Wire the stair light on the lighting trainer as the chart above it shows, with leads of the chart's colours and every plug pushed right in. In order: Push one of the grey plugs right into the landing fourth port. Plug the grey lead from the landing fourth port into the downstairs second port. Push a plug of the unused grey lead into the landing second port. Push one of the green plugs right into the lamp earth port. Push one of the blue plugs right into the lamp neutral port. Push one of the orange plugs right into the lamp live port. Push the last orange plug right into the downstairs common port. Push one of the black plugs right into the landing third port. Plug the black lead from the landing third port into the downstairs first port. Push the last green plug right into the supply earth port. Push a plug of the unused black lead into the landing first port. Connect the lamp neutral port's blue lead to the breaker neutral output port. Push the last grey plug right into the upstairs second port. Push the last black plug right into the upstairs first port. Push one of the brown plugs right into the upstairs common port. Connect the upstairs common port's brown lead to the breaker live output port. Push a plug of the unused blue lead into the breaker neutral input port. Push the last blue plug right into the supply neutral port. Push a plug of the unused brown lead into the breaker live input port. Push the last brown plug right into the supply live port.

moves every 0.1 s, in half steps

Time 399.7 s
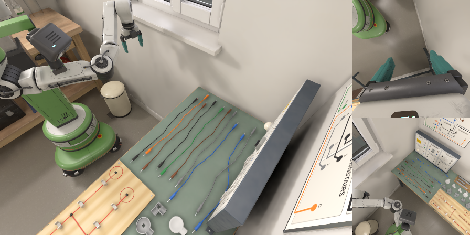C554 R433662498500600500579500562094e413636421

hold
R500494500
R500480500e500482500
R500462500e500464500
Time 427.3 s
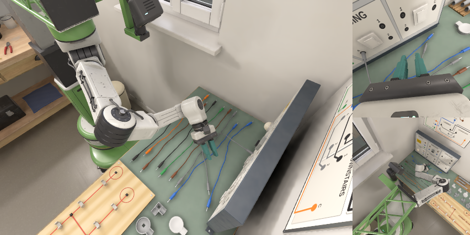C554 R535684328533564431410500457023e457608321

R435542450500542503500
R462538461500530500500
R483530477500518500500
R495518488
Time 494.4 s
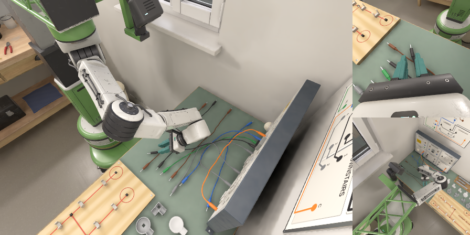C554 R478700347424565496495500600023e462606325

hold
hold
hold
R480512501500494500500
R460524502500490500500
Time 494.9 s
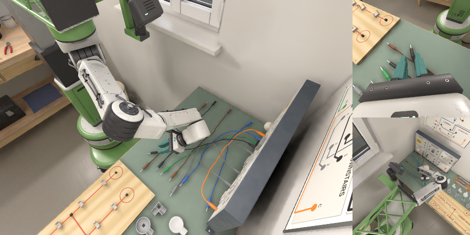C554 R477701346424564495493500600023e462606324

R454530502500490500500
R463528500500492500500
R479524500
R492518499
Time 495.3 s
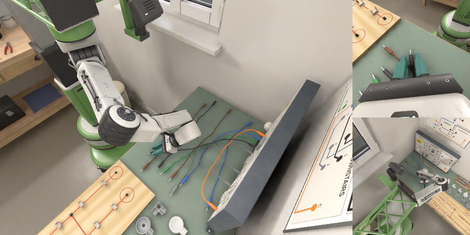C554 R470706347424564491488500599023e459610323

R497510500
hold
R500502500500500500477
hold
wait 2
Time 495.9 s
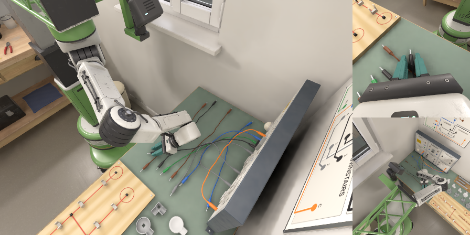C554 R469708347424564491488500599023e459611323

hold
R498502501
hold
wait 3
R500492500
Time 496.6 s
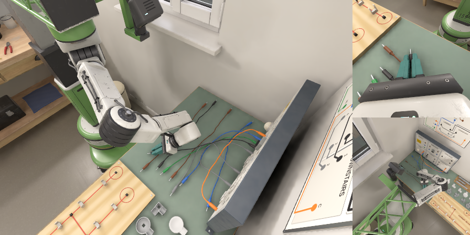C554 R469708346424564490488500599010e459611323

R504478502502496499500
R512456498500484500500
R522440495500472500500e523448515
R537432487500456500500
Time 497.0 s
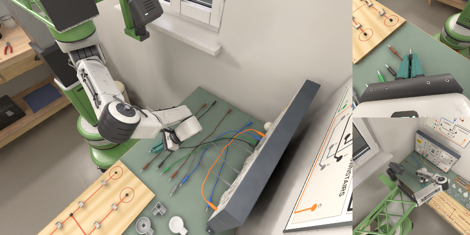C554 R472700346426564483477500597010e461604324

R547432478500442500500
R556436474500436500500
R561440470498434501500
R565446469497434500500e515448521
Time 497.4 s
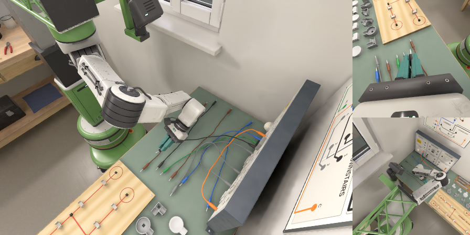C554 R483686341440564452437500578010e466593328

R567450467499434498500e507448518
R571454466500434500500e500454513
R574460464500436500500e492458506
R576466462500434500500e481480493
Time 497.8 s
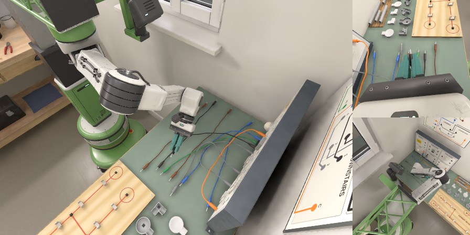C554 R498676333470564430408500539010e466583331

R577472464500434500500e462498474
R580482464500434500500e453516463
R581490463499434498500e451528460
R583496462500434497500e441546455
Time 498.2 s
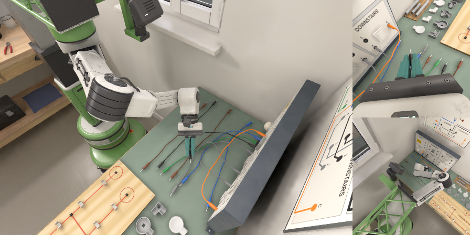C554 R515672326506564424400499492010e458585325

R581504460502434499500e434542456
R580508459502434499500e440526467
R579508460500434497500e440530469
R575510458500438497500e443530472
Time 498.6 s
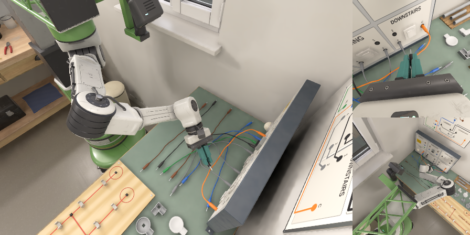C554 R533673318540564435415499447010e446592318

R566512457502446499500e455522481
R552510462502462499500e477512491
R538510468502478499500e490514495
R525508477e502512499
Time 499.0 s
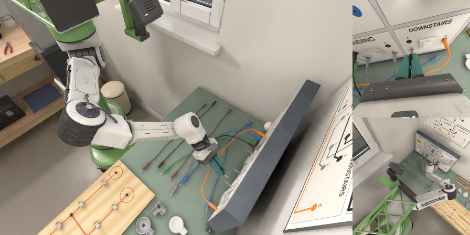C554 R544675310557564449434500425010e440595315

R515504487
R506502495500500500500
R503502497
hold
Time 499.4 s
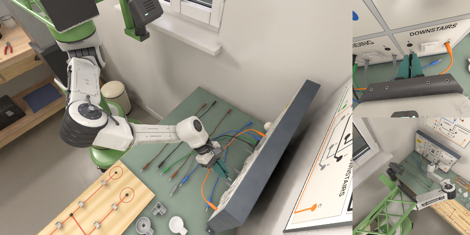C554 R546676308558564450435500424010e441596315

hold
hold
R506498495
R512498490
R515500487
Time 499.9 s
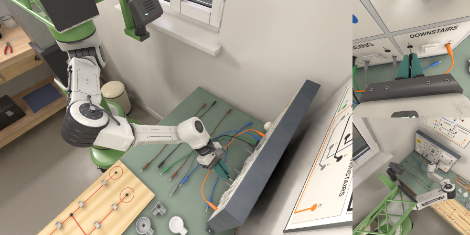C554 R547676307558564450435500424010e442596316

R514500486
R516498484
R520498483
R521498482
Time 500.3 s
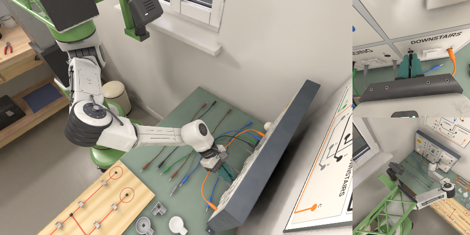C554 R551676304558565450435500424010e444597316

R523498481
R519498482
R512498487
R506498492
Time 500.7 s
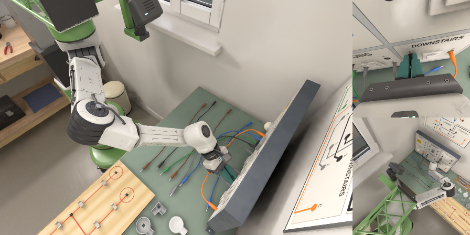C554 R552676303557566451435500424010e445597317

R502498496
R499498498
R498498501
hold
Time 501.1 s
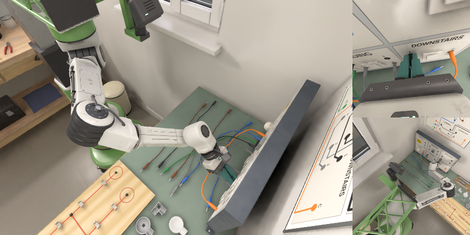C554 R552676303558565451435500424010e445597316

hold
hold
R498498501499500498513
hold
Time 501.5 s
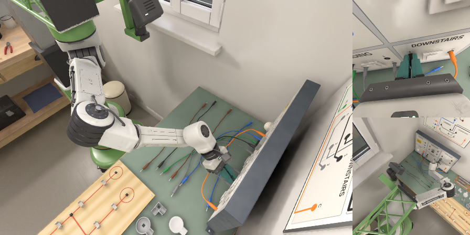C554 R552676303558564450435500424010e445598316

hold
hold
hold
hold
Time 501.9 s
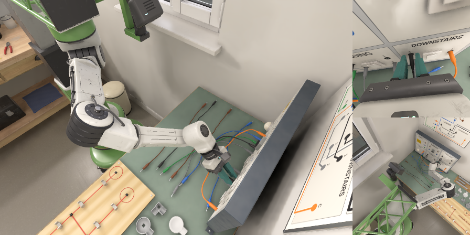C554 R552676303558564450435500424023e445598316

hold
R494494505
R488486510
R474470522
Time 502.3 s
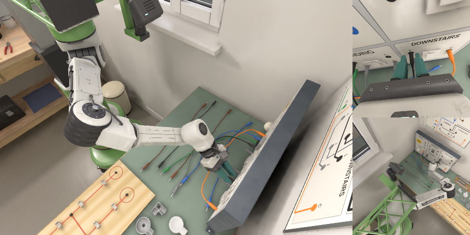C554 R550674305558564450435500424023e444596316

R456456535500502500503
R437454543500512500500e464468494
R425462548501524502500e468486493
R415476548501542502500e494492500
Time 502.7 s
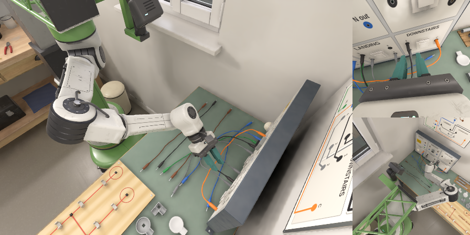C554 R536665314552564444426500432026e437591315

R408490546500558500500e525496508
R407510545500566500500e543514511
R408530543500570500500e561530517
R414546541498572501500e568542519
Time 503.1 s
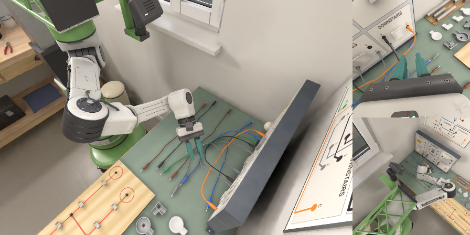C554 R517668323521564426404501473026e443593317

R420560539500570503500e576536528
R425572535500570503500e579522535
R431576532498572501500e575520536
R435580526500572500500e564530535
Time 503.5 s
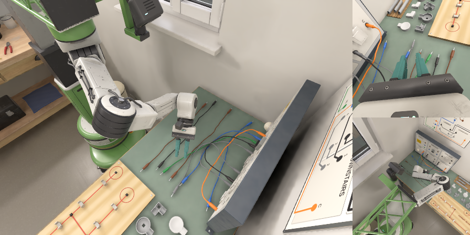C554 R502683330482564425403500524026e459598323

R440578519500570500500e539542522
R452568509500564500500e519550507
R464556501501554502500e507552502
R478540495501536502500
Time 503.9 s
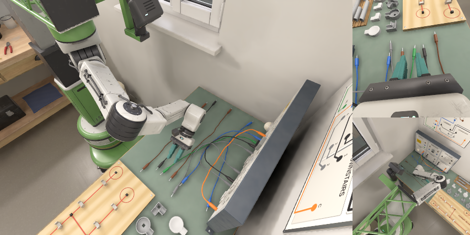C554 R493697331452564440422500562026e464608326

R486528496502518499500
R493508495
R497504497500502500500
hold
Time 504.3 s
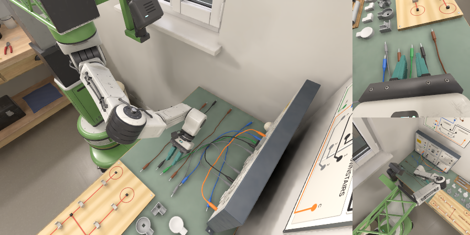C554 R491700330449564442425500566026e463611325

hold
hold
R487512485500510500497
R476524471500520500500
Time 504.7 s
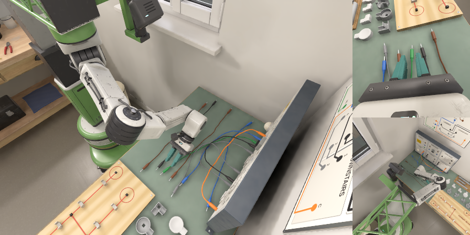C554 R490701328446564445428500570026e463612325

R470530468500522500500
R474528475500518500500
R483524486500510500500
R492518494500504500500
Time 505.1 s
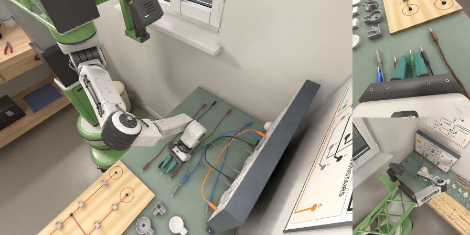C554 R485707324441564451436500577023e459617323

R499510498
hold
hold
R500502500502500499477
hold
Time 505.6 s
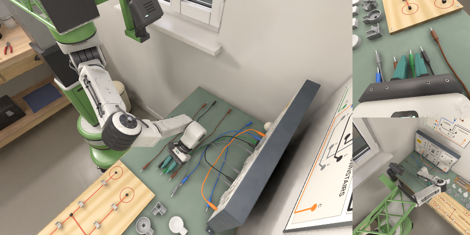C554 R485708324441564452437500577023e458617323

hold
R500502500500500500500
R498502501
hold
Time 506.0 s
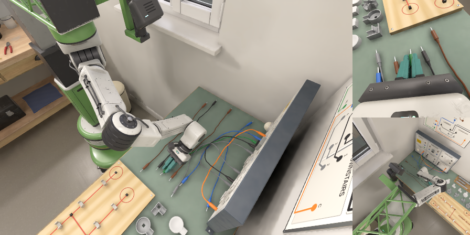C554 R485708324441564451437500577010e458617323

hold
hold
R503486503
R505464509500496500500
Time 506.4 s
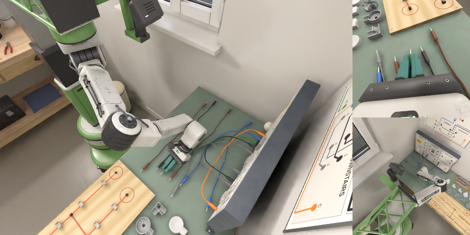C554 R486706324441564451436500577010e458617323

R518434527500488500500e515448506
R527412548500476500500
R539404574500462500500e552400537
R543408592500452500500e570382561
